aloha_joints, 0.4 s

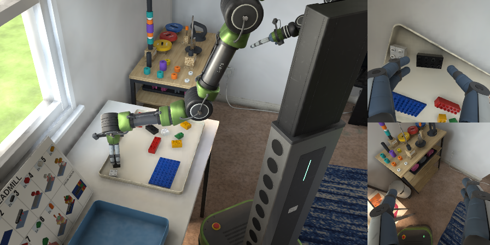R joints 25 -10 127 55 -92 62, 512 -273 328, 72 1 -69, 1 -100 0, 126, tips 0 -75 146, 12 74 147, -12 74 147. L joints 67 11 69 39 -79 88, 317 610 57, -2 1 -100, 95 -30 -3, 75, tips 0 47 146, 12 -45 147, -12 -45 147. Torso joints 795. Base. Camera -812 876 1166, 69 -36 -63, -44 -90 4
[1.169, 0.200, 1.203, 0.685, -1.378, 1.538, 0.59, 0.000, 0.047, 0.146, 0.012, -0.045, 0.147, -0.012, -0.045, 0.147, 0.434, -0.168, 2.208, 0.961, -1.609, 1.080, 1.00, 0.000, -0.075, 0.146, 0.012, 0.074, 0.147, -0.012, 0.074, 0.147, 0.795, 0.000, 0.000, 0.000]

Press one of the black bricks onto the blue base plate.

[1.165, 0.203, 1.189, 0.687, -1.367, 1.532, 0.60, 0.000, 0.047, 0.146, 0.012, -0.046, 0.147, -0.012, -0.046, 0.147, 0.433, -0.168, 2.208, 0.960, -1.609, 1.080, 1.00, 0.000, -0.075, 0.146, 0.012, 0.074, 0.147, -0.012, 0.074, 0.147, 0.795, 0.000, 0.000, 0.000]
